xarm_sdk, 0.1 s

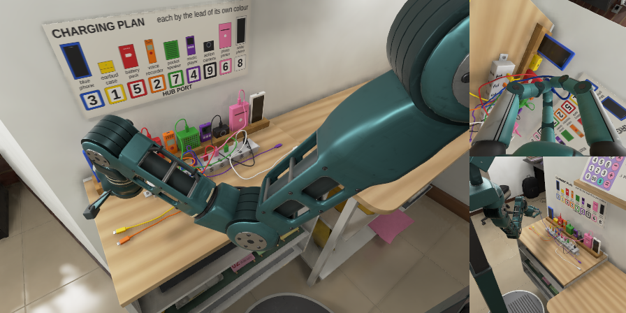R 519 274 167, 84 1 -54, 54 0 84, 2, tips 0 -2 147, 11 6 151, -11 6 151. Base. Camera 10 283 592, 61 -42 -67, -55 -83 1
arm.set_servo_cartesian([519.4, 273.8, 166.6, 122.4, -0.1, 90.6])
arm.set_gripper_position(12)
arm.move_thumb(0.0, -2.2, 146.6)
arm.move_index(11.2, 6.4, 151.3)
arm.move_middle(-11.1, 6.4, 151.3)
base.move(0.0, 0.0, 0.0)

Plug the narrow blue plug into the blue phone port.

arm.set_servo_cartesian([544.2, 283.6, 172.8, 126.2, 0.2, 90.6])
arm.set_gripper_position(60)
arm.move_thumb(0.0, 7.4, 140.4)
arm.move_index(-15.0, -8.1, 131.7)
arm.move_middle(14.2, -8.2, 131.8)
